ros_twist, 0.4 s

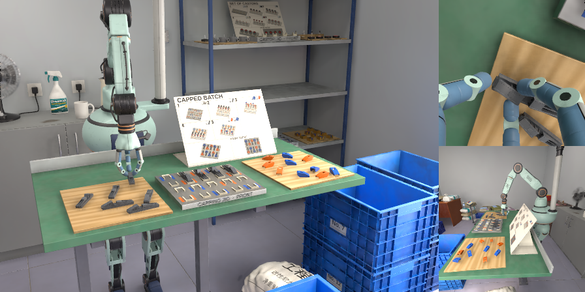R 438 -82 49, 0 0 -100, 99 -16 0, 27, tips 0 -33 146, 14 7 147, -14 7 147. Base. Camera 1956 -429 603, -87 41 -29, 43 90 -1

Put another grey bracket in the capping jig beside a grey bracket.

twist: {linear: {x: 0.091, y: 0.179, z: 0.072}, angular: {x: 0.00, y: -0.01, z: 0.26}}
gripper: {position: 0.012}
thumb: {thumb_x: 0.000, thumb_y: 0.000, thumb_z: 0.000}
index: {index_x: 0.000, index_y: 0.000, index_z: 0.000}
middle: {middle_x: 0.000, middle_y: 0.000, middle_z: 0.000}
cmd_vel: {linear: {x: 0.000, y: 0.000}, angular: {z: 0.000}}
